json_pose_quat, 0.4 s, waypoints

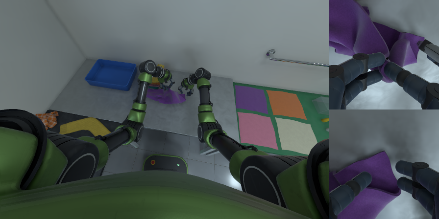R 646 -108 50, 5 1 -100, -18 -98 -2, 30, tips 0 -24 145, 12 22 146, -12 23 147. L 613 26 148, 9 -22 -97, 29 -93 24, 0, tips 0 8 143, 12 -8 145, -12 -8 144. Base. Head 5 62. Camera 99 5 784, 46 4 -88, 9 -100 0
{"right": {"position": [0.646, -0.108, 0.050], "rotation": [0.008, -0.995, 0.092, -0.024], "gripper": 0.030, "thumb": [0.000, -0.024, 0.145], "index": [0.012, 0.022, 0.146], "middle": [-0.012, 0.023, 0.147]}, "left": {"position": [0.613, 0.026, 0.148], "rotation": [0.116, 0.981, 0.150, 0.030], "gripper": 0.000, "thumb": [0.000, 0.008, 0.143], "index": [0.012, -0.008, 0.145], "middle": [-0.012, -0.008, 0.144]}, "base": [0.000, 0.000, 0.000], "head": [0.089, 1.083]}

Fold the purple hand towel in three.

{"right": {"position": [0.652, -0.092, 0.035], "rotation": [0.000, -0.999, 0.043, -0.017], "index": [0.012, 0.023, 0.146]}, "left": {"position": [0.614, 0.026, 0.147], "thumb": [0.000, 0.000, 0.139], "index": [0.012, -0.001, 0.142], "middle": [-0.012, -0.001, 0.142]}}
